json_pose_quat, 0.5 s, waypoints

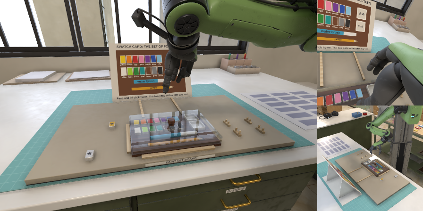R 308 -432 198, 22 -15 -96, -14 -98 12, 62, tips 15 8 124, 24 85 126, 6 85 125, -10 41 66. Camera 213 -7 337, 27 -86 -44, -95 -31 1
{"arm": {"position": [0.308, -0.432, 0.198], "rotation": [0.070, 0.989, -0.064, 0.117], "gripper": 0.062, "thumb": [0.015, 0.008, 0.124], "index": [0.024, 0.085, 0.126], "middle": [0.006, 0.085, 0.125], "ring": [-0.010, 0.041, 0.066]}}

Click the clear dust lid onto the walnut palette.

{"arm": {"position": [0.307, -0.433, 0.197], "rotation": [0.071, 0.989, -0.064, 0.117], "index": [0.024, 0.086, 0.126], "ring": [-0.010, 0.041, 0.065]}}
